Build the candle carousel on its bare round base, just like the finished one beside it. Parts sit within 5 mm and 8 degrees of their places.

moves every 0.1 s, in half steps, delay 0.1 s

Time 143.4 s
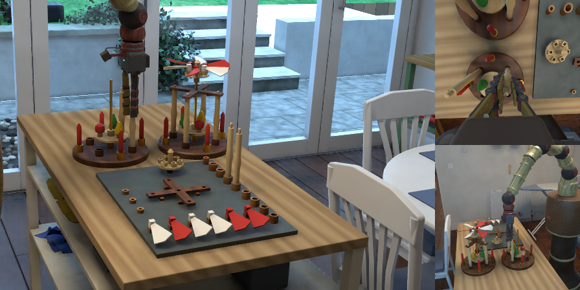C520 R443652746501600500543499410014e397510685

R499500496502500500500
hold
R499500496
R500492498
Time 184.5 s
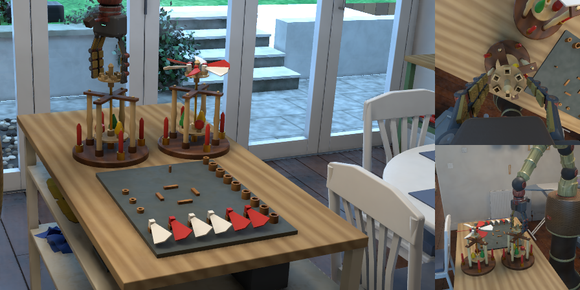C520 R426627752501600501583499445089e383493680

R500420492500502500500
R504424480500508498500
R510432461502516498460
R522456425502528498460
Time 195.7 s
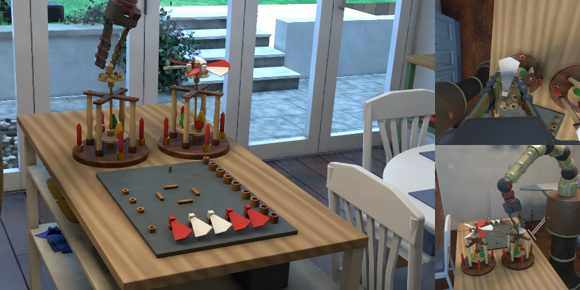C520 R421622765472595487577530556027e391509692

hold
hold
R499496496
hold
R499496496
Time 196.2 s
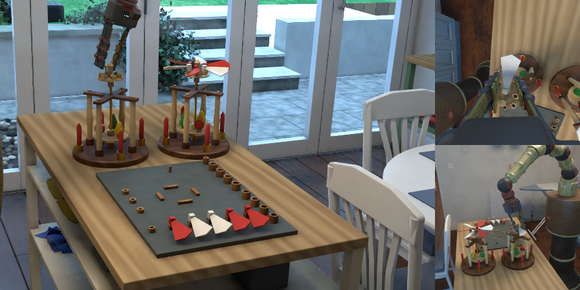C520 R421622765472595487577530556036e391509692

hold
hold
R506472499
R515448499500502500500
R524432483499514496500
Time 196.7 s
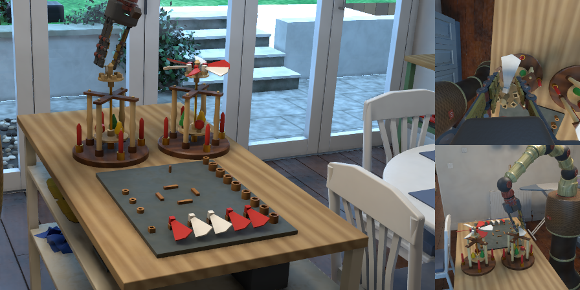C520 R422619765472595487577530556037e391509692

R532442454496528491500
R545456420493548486500
R559476392489564483500
R565498377490574481500
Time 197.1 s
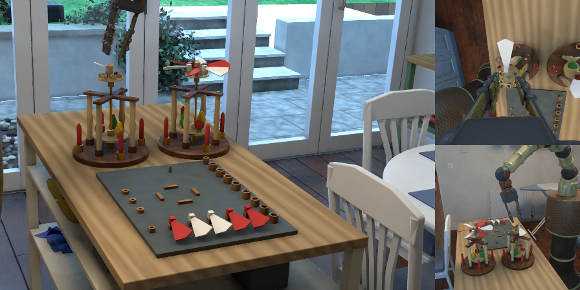C520 R430609755476597490591525534037e391499684

R565512375492576480500
R563520376492576482500
R563524376493576482500
R561530376495576483500
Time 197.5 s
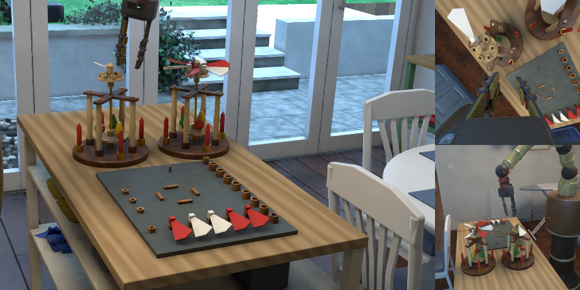C520 R444612730485599496597514481037e393489669

R559532373497576483500
R557534373499576485500
R555538373502576488500
R553542374504576489500
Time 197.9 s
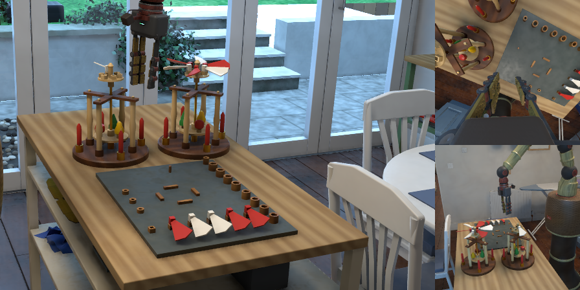C520 R457620705495600501574505433037e396484655

R553544376504576489500
R551544376506576489500
R547548375508576489500
R545550374510574492500
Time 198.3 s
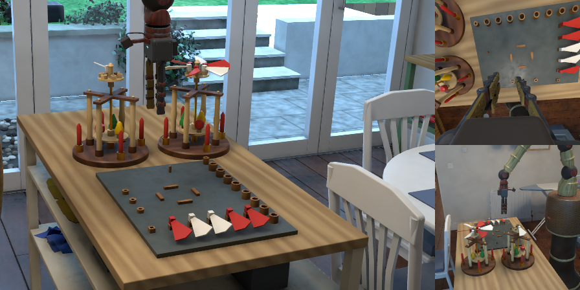C520 R468629680503600507530506405037e400484643

R542554376512572492500
R540556378512572492500
R536560377513572495500
R532562378515570495500
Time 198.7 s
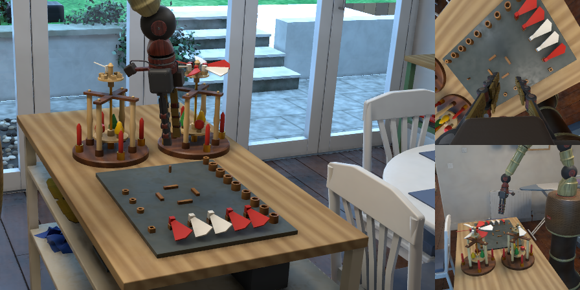C520 R477641656512599512480514403037e407488631

R525568379517568495500
R517572381517564497500
R510576386517560497500
R500580402515552497500
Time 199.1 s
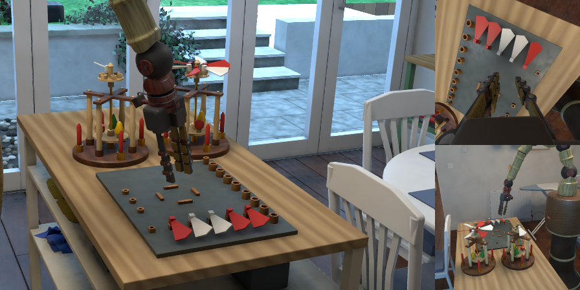C520 R483655631520597517439526425037e413497617

R492578421511542498500
R488568450506524499500
R489554475502512498500
R493530492
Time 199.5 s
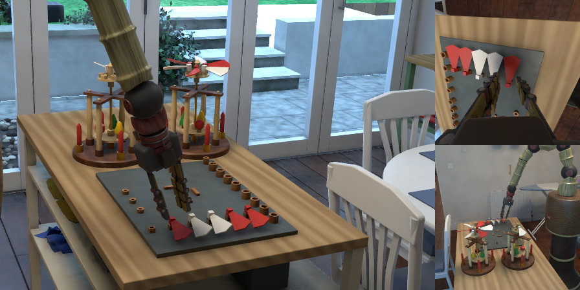C520 R482671617524595519422531445037e414511607

hold
R500496502
hold
hold
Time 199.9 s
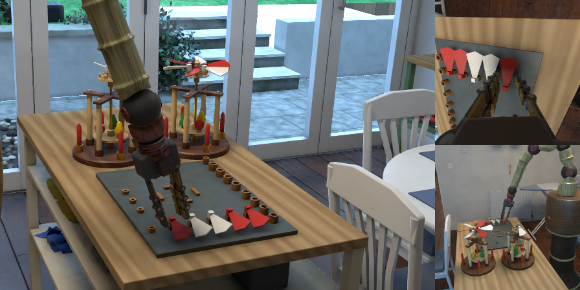C520 R482673616525595518422531446037e414515606

hold
hold
R495496505
hold
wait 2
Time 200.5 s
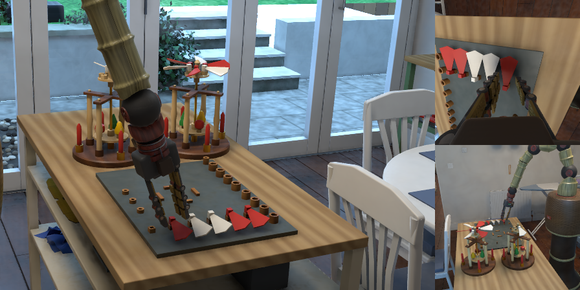C520 R481673617525595518422531446037e414515607

R502510502
R505522505502498502500
R507528508
R507522506500500500487
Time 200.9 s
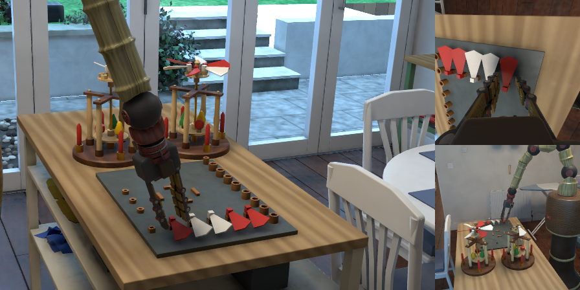C520 R482676617524595519422531446037e416518607

R499514504
R498502502
hold
R498496500
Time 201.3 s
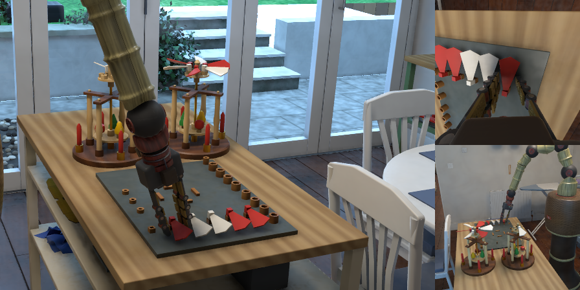C520 R483680618524595519422530446037e417521607

hold
hold
hold
R498496502500500498495
R498482502
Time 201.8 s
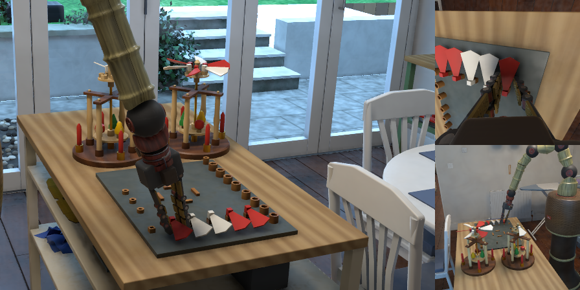C520 R483679618524595518422530446027e418521607

R497466504
R494450509500500500500
R489442522
R478432545
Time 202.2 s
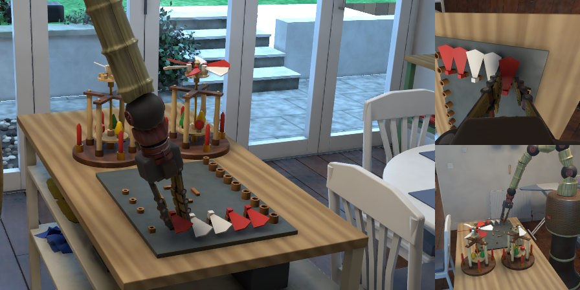C520 R483674619525595519422531446027e415516608

R470426567498500500500
R462424582
R461428590498498500500
R458432591498498500500
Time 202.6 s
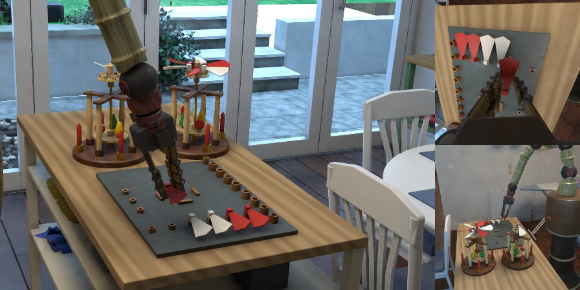C520 R478660631526595517422531446027e409503615

R458436593
R460438596500500500500
R460442596500500500500
R461446590498500500500
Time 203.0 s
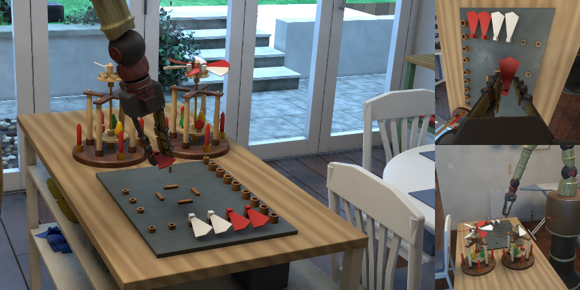C520 R470647650526595516422531445027e403489626

R462452582
R470462567500498500500
R481474543
R489484524
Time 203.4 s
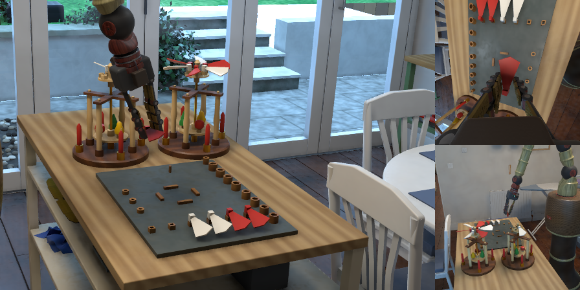C520 R462638667527595515423531444027e402478637

R490486516500500500500
R490488518
R490488520
R490490520
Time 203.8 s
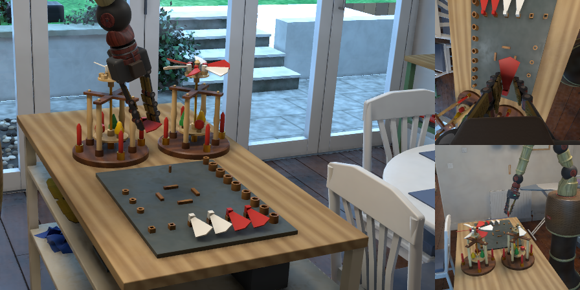C520 R460635672527595515423531444027e401474641

R488488520
R488488520500500500500
R486484526
R478476545e473496523
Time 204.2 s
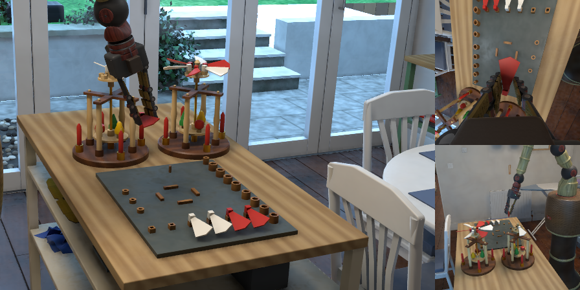C520 R458633676528595515423531444027e400472643

R472466564498500500500e457494528
R460456586496500501500
R444422621
R418414648495498503500
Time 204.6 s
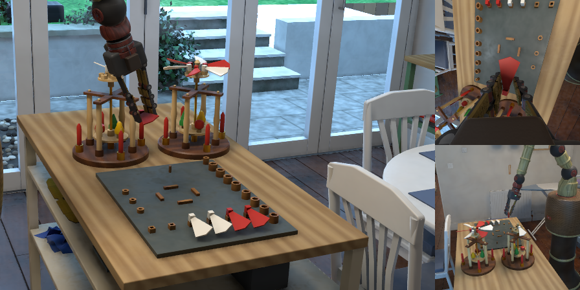C520 R458632682530594515424534444027e398472646

R398412677494498507500
R384414692
R381422696498496510500
R393436678498496508500
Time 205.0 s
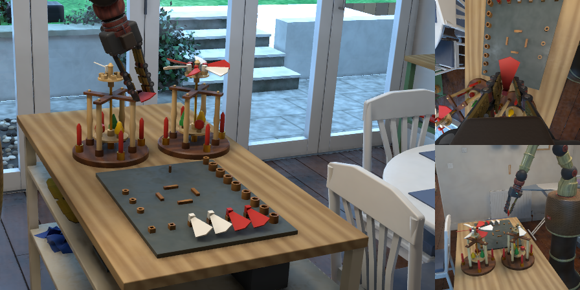C520 R452621699534593512425534444027e387468653

R427458636
R460480596502500502500
R469486590502500500500
R473504570500500500500
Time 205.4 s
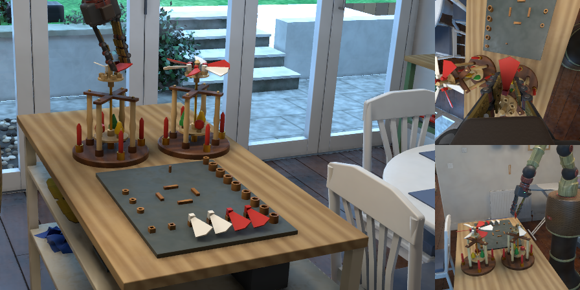C520 R434611730531595511425531442027e375468663

R478526545
R488530518
R498516502
hold
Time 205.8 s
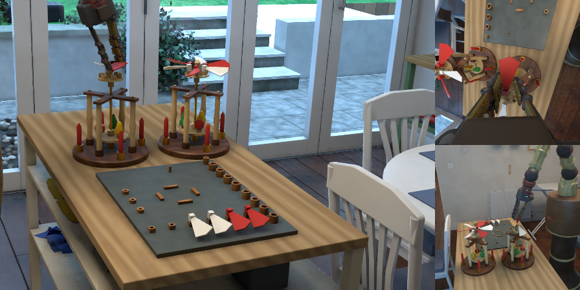C520 R430615741531595510424531442027e374473671

hold
R499498496
hold
R500502500
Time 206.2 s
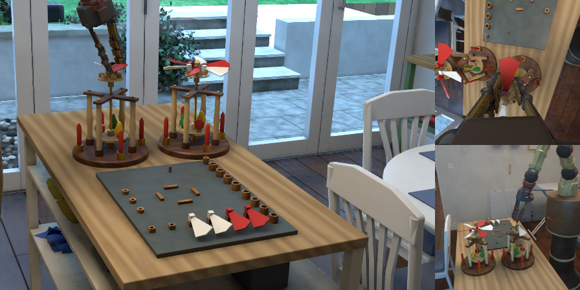C520 R430616741531595511425531442027e374473671

R502506500
R502508500
R500506498
R501504496
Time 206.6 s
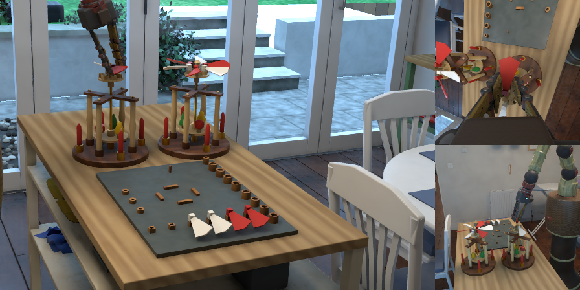C520 R430618742531595511425531442027e375474672

R499506496
hold
hold
hold
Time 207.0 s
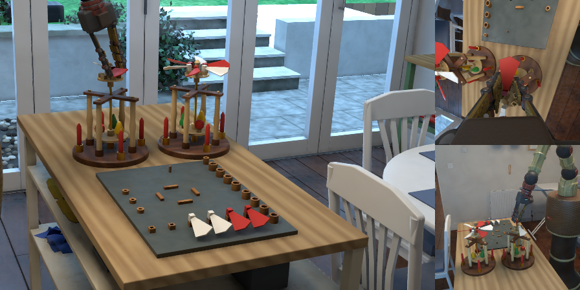C520 R430619742531595511424531442026e376475673

hold
hold
hold
hold
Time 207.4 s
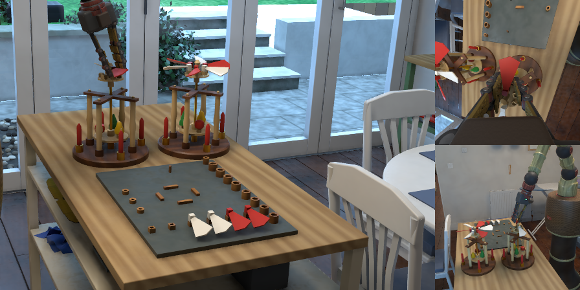C520 R430619742531595511425531442026e376475673

R501496494
R502496492
hold
hold
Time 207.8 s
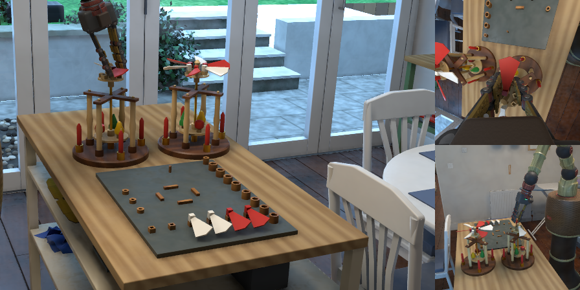C520 R431619741531595511425531442026e376474673

hold
hold
hold
R498498498
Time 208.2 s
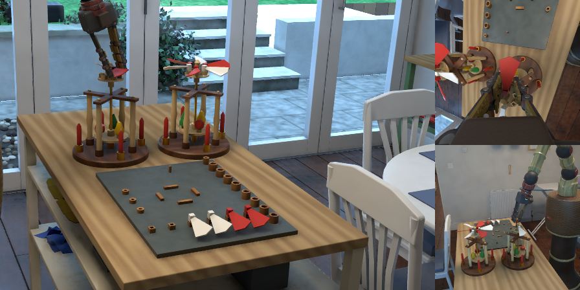C520 R431619741531595511425531442026e376474672

R498504498
R500510498500500500510
R500508498
R500502498
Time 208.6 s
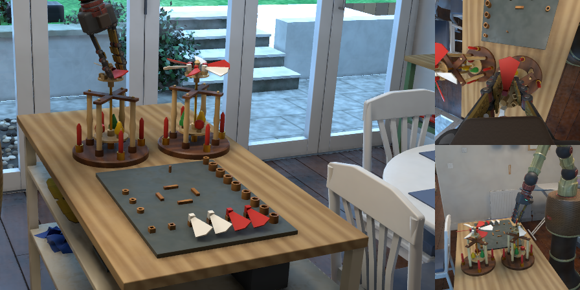C520 R431621741531595511425531442026e376475673

hold
hold
hold
hold
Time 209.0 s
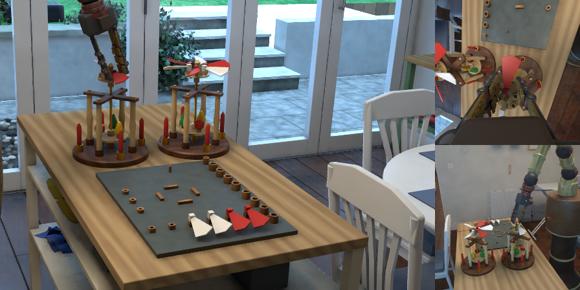C520 R431621741531595511425531442037e376476674

hold
hold
hold
hold
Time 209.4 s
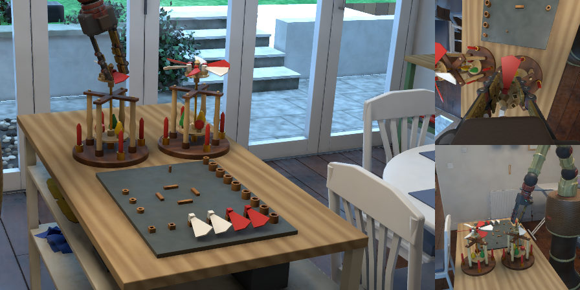C520 R431621741531595511425531442037e376476674

R493474494
R486450489
R492434470
R506442444502500500500
R530466416504500501500
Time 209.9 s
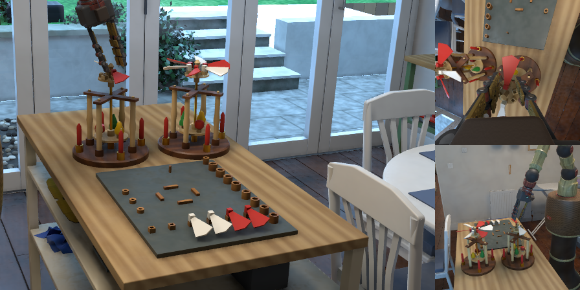C520 R429614739531595511425531442037e373471668

R549494392504500499500
R560518378507502497500
R562528380509502496500
R554532391507502495500
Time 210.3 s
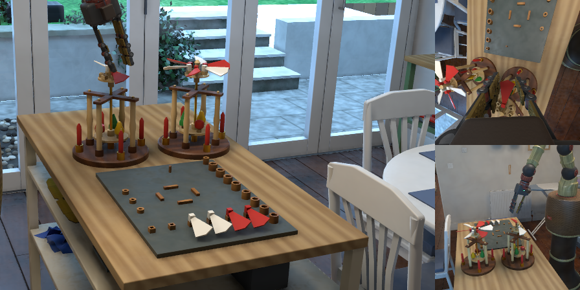C520 R438611720532594515425534444037e376465656

R546530406505500495500
R542528417504500493500
R542530419
R544534417501500494500
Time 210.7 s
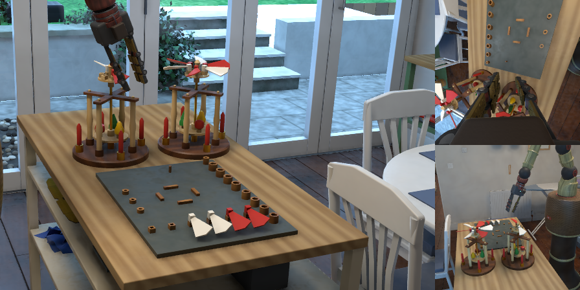C520 R449618700534592519426539445037e384466649

R548540410
R553550395
R557558383500502500500
R563560384500502502500
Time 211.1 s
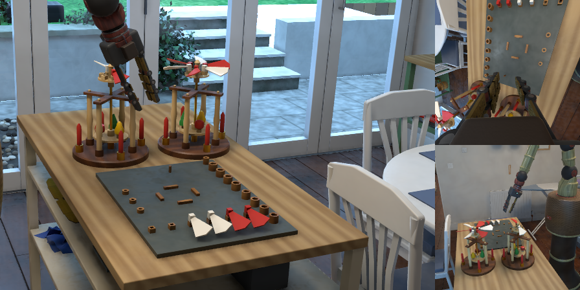C520 R459627683536591520427541446037e389473640

R563564386499502504500
R562564388497500505500
R558566390496500507500
R557568391498500508500
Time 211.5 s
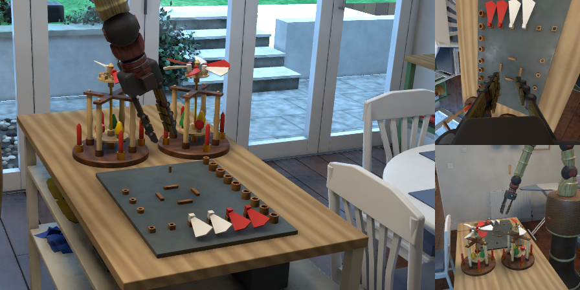C520 R472640660533592519425538446037e402484631

R557574393498502508500
R557576395501502506500
R553578403501500504500
R544578415
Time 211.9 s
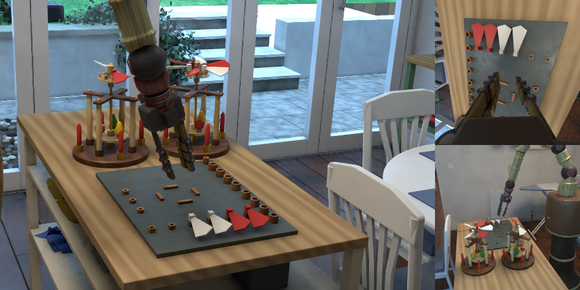C520 R485656638527594519423533446037e422495619

R534572436500502500500
R520560461
R510544482
R501522496
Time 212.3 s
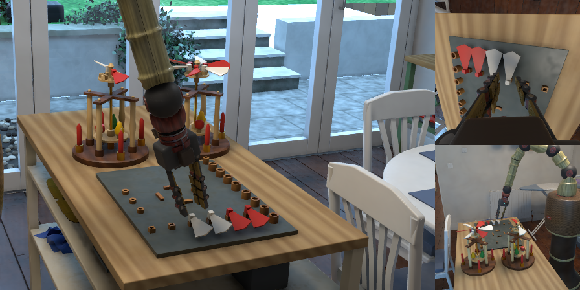C520 R493671624525595520422532446037e432510610

hold
hold
hold
hold
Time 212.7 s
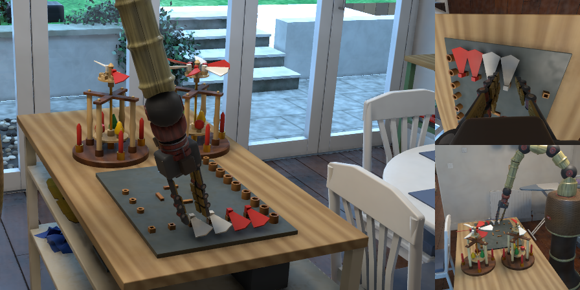C520 R493674623526595520422532446037e433513609

hold
hold
R495498505
hold
hold
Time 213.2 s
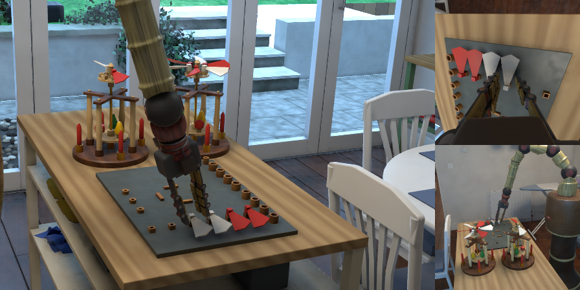C520 R493675624526595519422532446037e433513610

hold
R499506496500498500500
R501516494498498500500
R505522497
